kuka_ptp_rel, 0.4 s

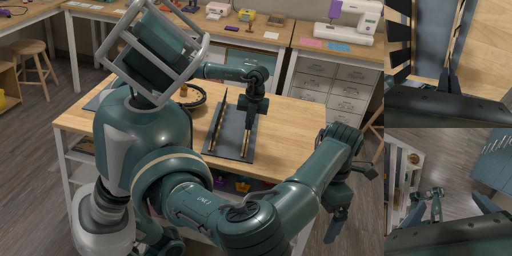R joints -7 120 25 116 -56 91 -145, 343 -337 254, 0 0 -100, 0 -100 0, 110. L joints 80 48 -73 100 -95 101 110, 473 236 105, 0 0 -100, 87 -50 0, 3. Torso joints 313. Base. Camera -115 -772 835, 28 78 -55, 95 -29 7

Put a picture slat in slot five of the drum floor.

R: PTP_REL {A1 -0.09, A2 0.05, A3 0.01, A4 0.05, A5 -0.02, A6 -0.10, A7 0.05}
L: PTP_REL {A1 14.82, A2 4.13, A3 -6.64, A4 -1.66, A5 9.95, A6 3.11, A7 -5.77}
L: GRIP(0.0)
